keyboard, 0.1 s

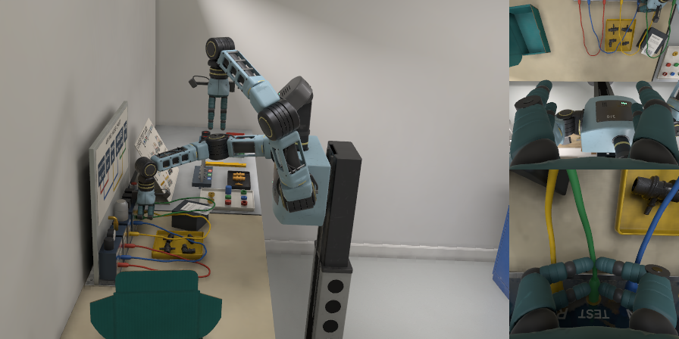R -355 987 1988, 0 100 0, 8 0 -100, 1, tips 19 -8 109, 19 9 109, -19 12 107, -19 -12 107. L -85 488 1715, 0 100 0, -3 0 100, 112, tips 19 66 131, 19 -66 131, -19 -66 131, -19 66 131. Base. Camera 1032, 2 35 94, 100 -6 0

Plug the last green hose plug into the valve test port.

R> x1 thumb 0 -1 0 middle 0 0 1
